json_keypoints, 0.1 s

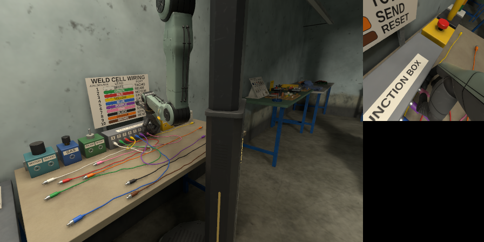R 425 -245 30, 30 39 -87, -25 -85 -47, 1, tips 23 42 128, 28 70 131, 8 54 76, -13 52 68. Base. Camera -198 664 458, 36 -88 -30, -93 -37 -3
{"arm": {"points": [389.7, -292.0, 134.3, 427.7, -236.1, 34.6, 422.5, -253.7, 24.9], "thumb": [22.8, 41.8, 127.9], "index": [28.3, 69.5, 130.8], "middle": [8.1, 53.9, 75.6], "ring": [-13.4, 51.6, 67.6]}, "base": [0.0, 0.0, 0.000]}

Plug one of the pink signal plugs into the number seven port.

{"arm": {"points": [390.6, -290.6, 135.0, 428.7, -234.6, 35.4, 423.4, -252.7, 25.5], "thumb": [22.9, 41.0, 127.7], "index": [29.6, 69.6, 130.8], "middle": [8.1, 53.2, 76.3], "ring": [-13.4, 51.7, 67.5]}, "base": [-0.2, 0.0, 0.000]}
